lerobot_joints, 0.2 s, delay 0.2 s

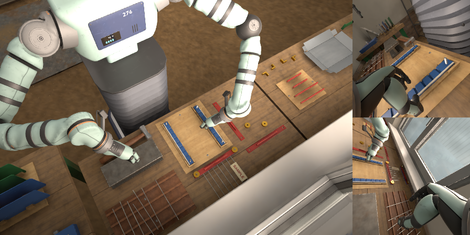R joints 45 65 -38 126 82 -79 52, 447 -179 250, 0 0 -100, 82 57 0, 29, tips 12 11 105, 12 68 106, 5 37 62. L joints 59 52 -85 78 133 -58 -56, 419 195 23, -18 8 -98, 5 100 8, 19, tips 14 -17 91, 14 -61 92, 5 -36 62. Torso joints 271. Base. Camera 709 -155 1001, -37 22 -90, 52 85 0
{"right_j1.pos": 45.1, "right_j2.pos": 65.2, "right_j3.pos": -38.3, "right_j4.pos": 125.6, "right_j5.pos": 82.1, "right_j6.pos": -79.4, "right_j7.pos": 52.1, "right_grip.pos": 36, "right_thumb_x.pos": 12.4, "right_thumb_y.pos": 10.6, "right_thumb_z.pos": 104.6, "right_index_x.pos": 12.3, "right_index_y.pos": 67.6, "right_index_z.pos": 105.6, "right_middle_x.pos": 5.0, "right_middle_y.pos": 36.9, "right_middle_z.pos": 62.2, "left_j1.pos": 58.7, "left_j2.pos": 51.7, "left_j3.pos": -84.6, "left_j4.pos": 78.5, "left_j5.pos": 133.4, "left_j6.pos": -57.8, "left_j7.pos": -56.3, "left_grip.pos": 24, "left_thumb_x.pos": 13.9, "left_thumb_y.pos": -17.1, "left_thumb_z.pos": 90.6, "left_index_x.pos": 13.7, "left_index_y.pos": -61.3, "left_index_z.pos": 91.6, "left_middle_x.pos": 5.2, "left_middle_y.pos": -36.2, "left_middle_z.pos": 61.5, "t1.pos": 271.4, "forward.pos": 0.0, "left.pos": 0.0, "turn_left.pos": 0.0}

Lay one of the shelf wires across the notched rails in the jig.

{"right_j1.pos": 45.1, "right_j2.pos": 65.2, "right_j3.pos": -38.3, "right_j4.pos": 125.6, "right_j5.pos": 82.1, "right_j6.pos": -79.5, "right_j7.pos": 52.2, "right_grip.pos": 36, "right_thumb_x.pos": 12.3, "right_thumb_y.pos": 10.8, "right_thumb_z.pos": 104.6, "right_index_x.pos": 12.3, "right_index_y.pos": 67.3, "right_index_z.pos": 105.6, "right_middle_x.pos": 5.0, "right_middle_y.pos": 36.8, "right_middle_z.pos": 61.4, "left_j1.pos": 67.5, "left_j2.pos": 61.5, "left_j3.pos": -85.2, "left_j4.pos": 92.3, "left_j5.pos": 136.2, "left_j6.pos": -61.0, "left_j7.pos": -46.7, "left_grip.pos": 23, "left_thumb_x.pos": 13.9, "left_thumb_y.pos": -16.4, "left_thumb_z.pos": 90.6, "left_index_x.pos": 13.7, "left_index_y.pos": -61.4, "left_index_z.pos": 91.6, "left_middle_x.pos": 5.2, "left_middle_y.pos": -36.3, "left_middle_z.pos": 62.0, "t1.pos": 271.0, "forward.pos": 0.0, "left.pos": 0.0, "turn_left.pos": 0.0}
